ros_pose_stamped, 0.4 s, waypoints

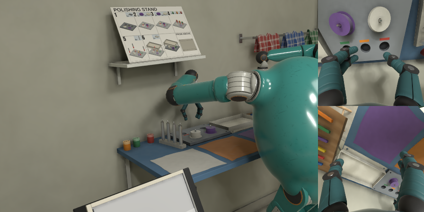R 464 -180 181, -1 0 -100, -73 68 1, 126, tips 0 -75 146, 12 74 147, -12 74 147. L 584 209 112, 6 1 -100, -7 100 1, 59, tips 0 38 145, 12 -38 146, -12 -38 147. Base. Camera -974 928 558, 93 -31 -21, -33 -94 -7
right_pose: {position: {x: 0.4638, y: -0.1802, z: 0.1813}, orientation: {x: 0.400, y: -0.916, z: -0.002, w: 0.002}}
right_gripper: {position: 0.1261}
right_thumb: {thumb_x: 0.0000, thumb_y: -0.0749, thumb_z: 0.1456}
right_index: {index_x: 0.0115, index_y: 0.0736, index_z: 0.1467}
right_middle: {middle_x: -0.0115, middle_y: 0.0736, middle_z: 0.1467}
left_pose: {position: {x: 0.5838, y: 0.2086, z: 0.1117}, orientation: {x: -0.037, y: 0.999, z: 0.004, w: 0.031}}
left_gripper: {position: 0.0589}
left_thumb: {thumb_x: 0.0000, thumb_y: 0.0379, thumb_z: 0.1454}
left_index: {index_x: 0.0115, index_y: -0.0378, index_z: 0.1464}
left_middle: {middle_x: -0.0115, middle_y: -0.0383, middle_z: 0.1467}
base: {forward: 0.0000, left: 0.0000, turn_left: 0.000}

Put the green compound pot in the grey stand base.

right_pose: {position: {x: 0.4639, y: -0.1801, z: 0.1814}, orientation: {x: 0.400, y: -0.916, z: -0.002, w: 0.002}}
left_pose: {position: {x: 0.6272, y: 0.3296, z: 0.1215}, orientation: {x: -0.096, y: 0.993, z: 0.004, w: 0.072}}
left_gripper: {position: 0.0519}
left_thumb: {thumb_x: 0.0000, thumb_y: 0.0359, thumb_z: 0.1455}
left_index: {index_x: 0.0115, index_y: -0.0350, index_z: 0.1465}
left_middle: {middle_x: -0.0115, middle_y: -0.0348, middle_z: 0.1466}
base: {forward: -0.0001, left: -0.0003, turn_left: 0.000}
